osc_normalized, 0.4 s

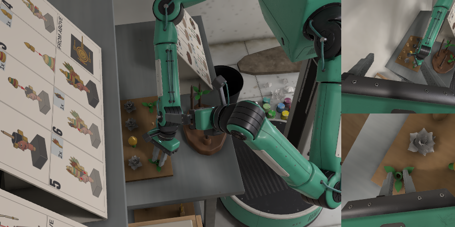R 598 124 33, 33 21 -92, 54 -84 0, 23. L 532 309 522, 48 -69 -55, -86 -25 -43, 110. Camera 728 1007 1467, -13 -60 -79, -96 27 -5

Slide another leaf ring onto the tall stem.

[0.000, 0.000, 0.061, 0.000, 0.000, 0.000, 1.00, 0.000, 0.000, 0.000, 0.000, 0.000, 0.000, -1.00]
